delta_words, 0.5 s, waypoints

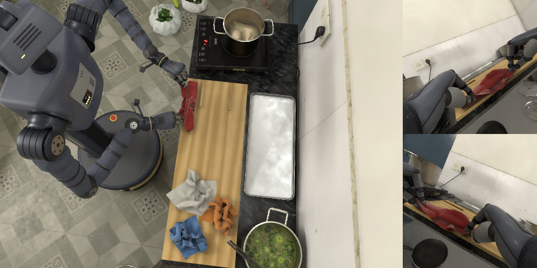R -89 1218 476, 59 75 30, 78 -62 1, 0, tips 7 46 123, 18 47 124, 7 45 62, -10 43 56, -22 42 51. L -72 1215 637, 49 72 -49, -67 67 32, 0, tips 14 -40 126, 17 -51 126, 6 -45 63, -10 -43 56, -22 -42 51. Base. Camera 2007, 1 95 31, 100 -1 0

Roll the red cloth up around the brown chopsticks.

R right 9 up 8 near 3 cw 1 tipleft 12t510510497i501489495m500500501r500500500l501500500 L right 9 up 7 tipaway 5 cw 5 tipleft 10t502485495i502515495m500500500r500500500l500500500 B500500500
